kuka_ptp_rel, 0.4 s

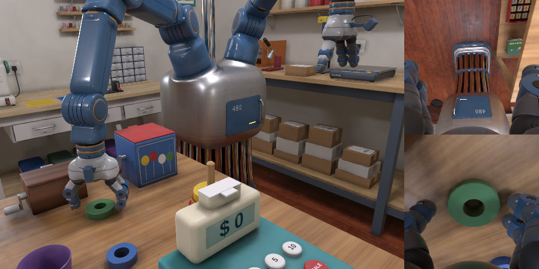R joints 56 53 -9 82 -7 28 -109, 285 -610 34, -1 -1 -100, 58 82 -1, 82, tips 0 -53 116, 15 51 117, -15 51 117. L joints -28 47 -5 81 -17 61 123, 517 -18 317, 0 0 -100, 0 -100 0, 115, tips 0 72 116, 15 -71 117, -15 -71 117. Torso joints 252. Camera 923 -808 398, -74 60 -32, 64 77 -3

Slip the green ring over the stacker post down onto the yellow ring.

R: PTP_REL {A1 0.20, A2 1.33, A3 0.09, A4 -0.96, A5 -0.02, A6 -0.38, A7 0.08}
R: GRIP(76.9)
R: SET_thumb({thumb_x 0.0, thumb_y 1.7, thumb_z 0.0})
R: SET_index({index_x 0.0, index_y -0.6, index_z 0.0})
R: SET_middle({middle_x 0.0, middle_y -0.6, middle_z 0.0})
L: PTP_REL {A1 0.02, A2 0.03, A3 0.01, A4 -0.05, A5 0.00, A6 0.02, A7 -0.01}
